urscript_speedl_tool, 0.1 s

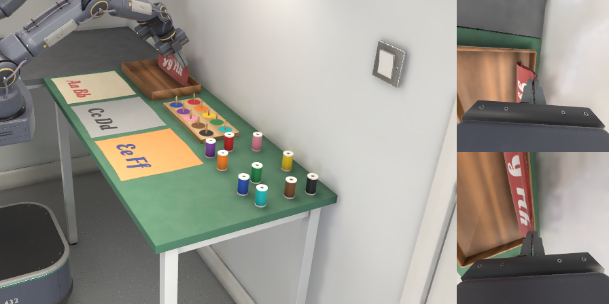R -122 731 1992, 44 87 24, 76 -50 42, 2. L -219 730 2168, 44 87 24, 76 -50 41, 2. Base. Camera 1617, 3 48 88, 100 -6 0

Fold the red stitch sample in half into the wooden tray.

speedl(in_tool([-0.002, -0.079, 0.017, 0.00, 0.00, 0.00]), a=5) # right
rq_move(250) # right
speedl(in_tool([0.001, -0.081, 0.015, 0.00, 0.00, 0.00]), a=5) # left
rq_move(248) # left
set_base([0.000, 0.000, 0.00])
